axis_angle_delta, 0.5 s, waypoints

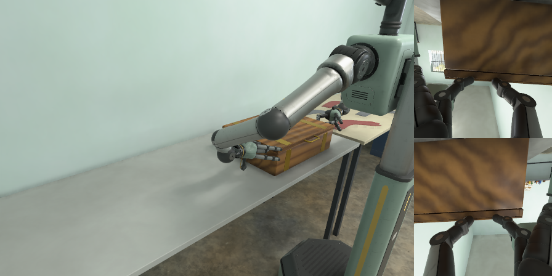R 365 -265 134, 0 99 -13, -100 0 -2, 34, tips 0 -27 145, 23 102 129, 0 25 147, -23 103 129. L 361 271 136, 1 -99 -14, 100 0 0, 32, tips 0 26 145, 23 -103 129, 0 -24 146, -23 -102 130. Base. Camera -361 1212 684, 70 -59 -41, -64 -77 2

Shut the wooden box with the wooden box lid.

right position: 0.0 0.4 -0.2; rotation: -0.09 0.29 0.95 0.3; gripper: 2.0; thumb: 0.0 0.8 -0.2; index: 0.0 -0.4 0.3; middle: 0.0 -1.1 -0.3; ring: 0.0 -0.5 0.5
left position: -0.1 -0.8 -0.3; rotation: -0.59 0.16 -0.79 0.3; gripper: 4.3; thumb: 0.0 0.3 0.1; index: 0.0 0.0 0.0; middle: 0.0 -0.8 0.3; ring: 0.0 0.0 0.0
base: 0.0 0.0 0.0
